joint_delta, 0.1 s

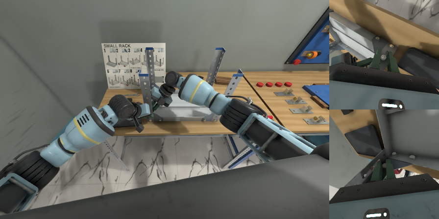R joints 81 12 -65 52 96 -74 -146, 577 -12 80, -13 62 -77, -14 -78 -61, 12. L joints 67 20 -62 92 47 -67 55, 544 -1 73, 36 -44 -82, 16 90 -42, 18. Torso joints 478. Base. Head -10 49. Camera 140 -13 576, 65 -11 -75, -17 -99 0

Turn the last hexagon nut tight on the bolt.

R500500500501500501501488 L434533567489621633422500 B500500500 E499500
